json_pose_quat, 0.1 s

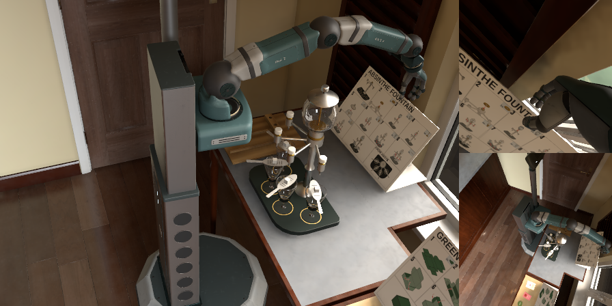R 786 57 281, -22 -6 -97, 97 11 -23, 31, tips 15 24 125, 21 69 126, 4 70 125. Base. Camera -314 -1271 1415, 23 70 -67, 96 -28 4
{"arm": {"position": [0.786, 0.057, 0.281], "rotation": [0.065, -0.658, -0.744, 0.095], "gripper": 0.031, "thumb": [0.015, 0.024, 0.125], "index": [0.021, 0.069, 0.126], "middle": [0.004, 0.070, 0.125]}, "base": [0.000, 0.000, 0.000]}

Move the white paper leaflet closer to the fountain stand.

{"arm": {"position": [0.786, 0.057, 0.265], "rotation": [0.064, -0.659, -0.744, 0.093], "thumb": [0.015, 0.023, 0.124], "middle": [0.004, 0.071, 0.125]}}
